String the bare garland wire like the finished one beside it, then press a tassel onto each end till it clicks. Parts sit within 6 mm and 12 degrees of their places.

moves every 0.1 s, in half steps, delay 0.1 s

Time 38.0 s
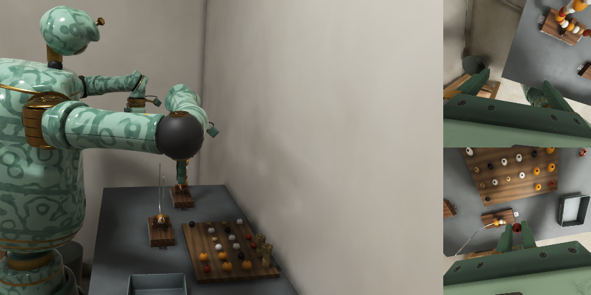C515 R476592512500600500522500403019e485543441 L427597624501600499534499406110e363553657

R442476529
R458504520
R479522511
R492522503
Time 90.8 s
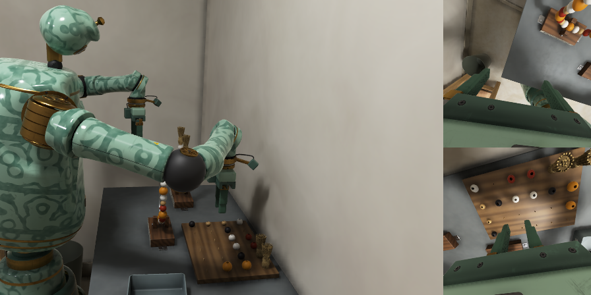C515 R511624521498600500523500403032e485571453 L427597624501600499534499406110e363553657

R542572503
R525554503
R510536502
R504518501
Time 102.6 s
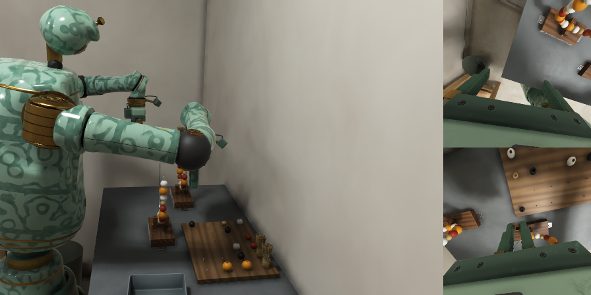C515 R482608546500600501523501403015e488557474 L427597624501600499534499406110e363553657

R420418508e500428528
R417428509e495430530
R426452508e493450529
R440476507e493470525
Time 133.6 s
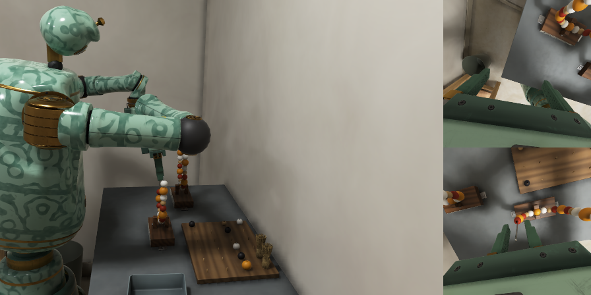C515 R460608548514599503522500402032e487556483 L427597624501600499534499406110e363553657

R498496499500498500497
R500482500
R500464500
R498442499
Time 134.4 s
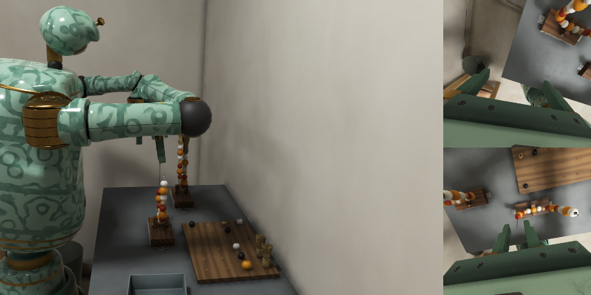C515 R463592548511599503523500403029e487545482 L427597624501600499534499406110e363553657

R579524496498500506500
R588546495498500506500e504562474
R587556496498500506500e500572478
R585566496498500506500
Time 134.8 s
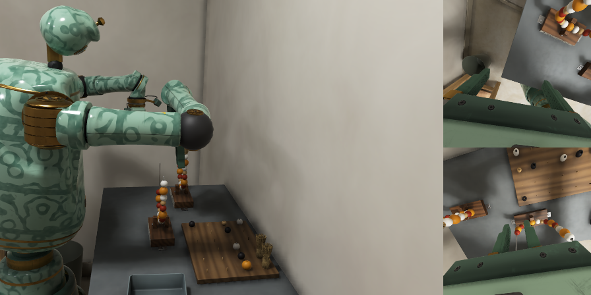C515 R480600548506600501522500403029e488556476 L427597624501600499534499406110e363553657

R585570496500500506500
R582574497500500504500
R578576497499500504500
R574580498499500504500
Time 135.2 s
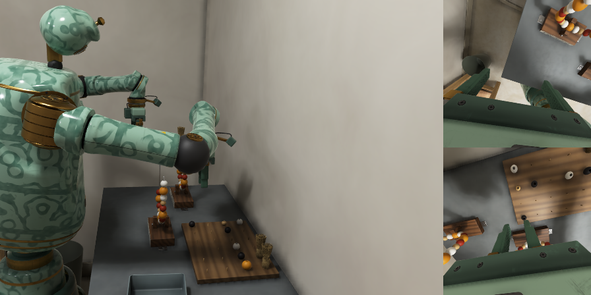C515 R497616547501600500523500403029e486568476 L427597624501600499534499406110e363553657

R569582498
R557578496500500500500
R542570497500500500500
R526554499
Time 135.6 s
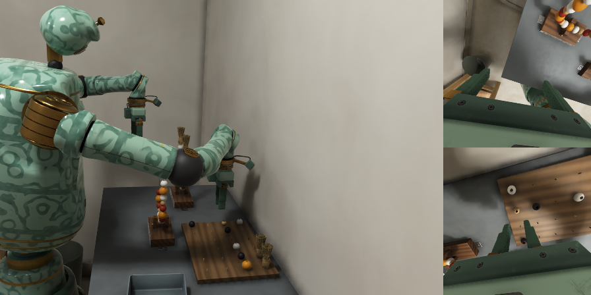C515 R510632546498600499522500403029e483577480 L427597624501600499534499406110e363553657

R512536502
R504518501
hold
hold
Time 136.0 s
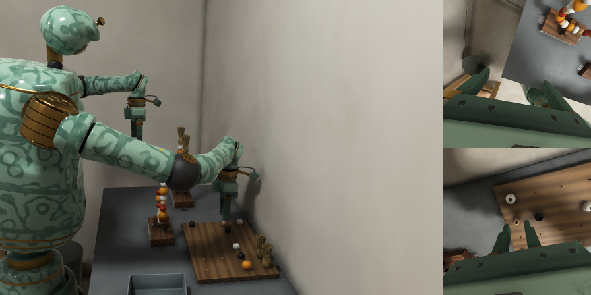C515 R511637547499600500522500403029e482579481 L427597624501600499534499406110e363553657

hold
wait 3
R500514500
R500526500
R500530500
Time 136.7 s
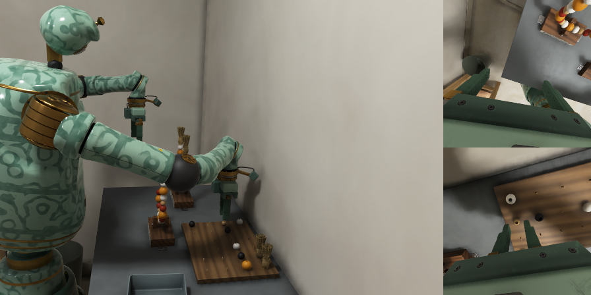C515 R511639547499600500522500403029e481581481 L427597624501600499534499406110e363553657

R500524500
R498516499
R498508499
hold
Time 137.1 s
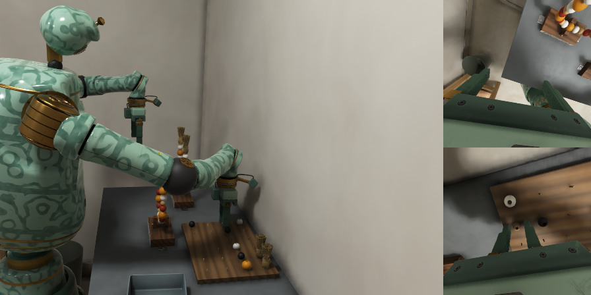C515 R511644547499600500522500403029e480582482 L427597624501600499534499406110e363553657

hold
R500498500500500500471
hold
hold
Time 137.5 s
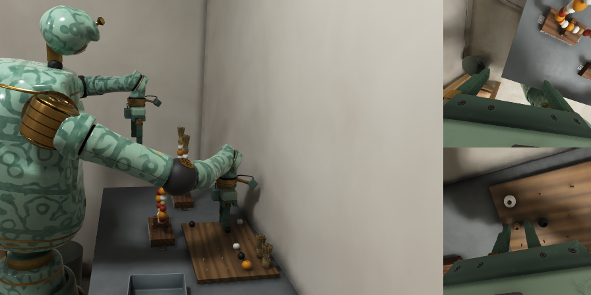C515 R511644547499600500522500403015e480582482 L427597624501600499534499406110e363553657

hold
R500496500
R498482499
R496464499
R481440499
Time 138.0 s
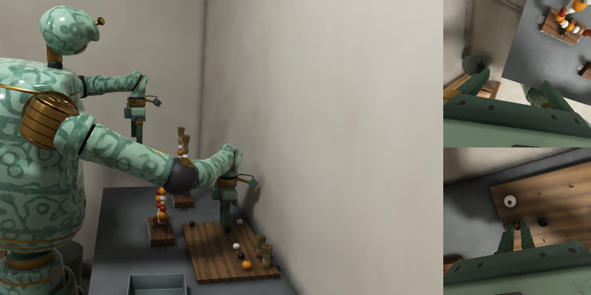C515 R511642547499600500522500403015e481581481 L427597624501600499534499406110e363553657

R463422501
R449412500
R440410501
R431414502
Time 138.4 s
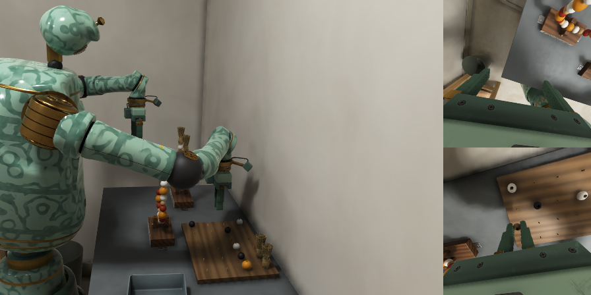C515 R503625547500600500522500403015e485573477 L427597624501600499534499406110e363553657

R426418502e515450495
R422420503e513448499
R420422502e511442504
R418424503
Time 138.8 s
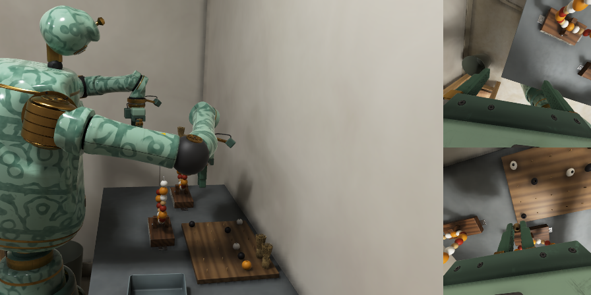C515 R488608547500600500522500403015e488562476 L427597624501600499534499406110e363553657

R416428502
R411434503
R413442504
R422462503e496462522
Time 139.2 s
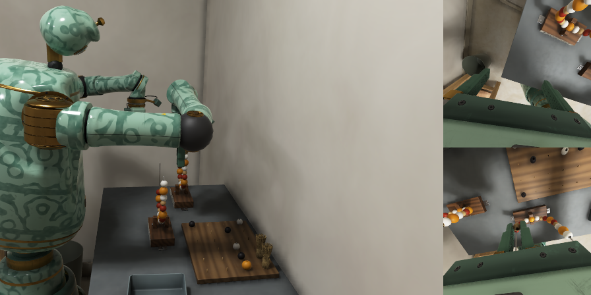C515 R471594548500600500522500403015e488547479 L427597624501600499534499406110e363553657

R435484501
R460506500
R480518501
hold
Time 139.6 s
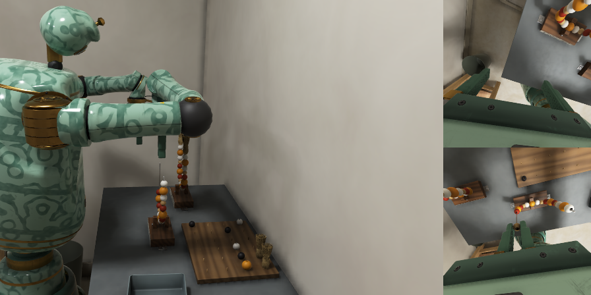C515 R459592548499600499522500403015e487546482 L427597624501600499534499406110e363553657

R500504500
hold
hold
R498500499
R498504499
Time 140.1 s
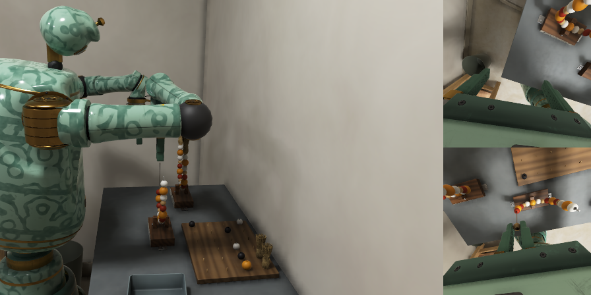C515 R459593548499600500522500403015e487547482 L427597624501600499534499406110e363553657

R498508499
R498510499502498501500
R498512499
R500510500500500500500
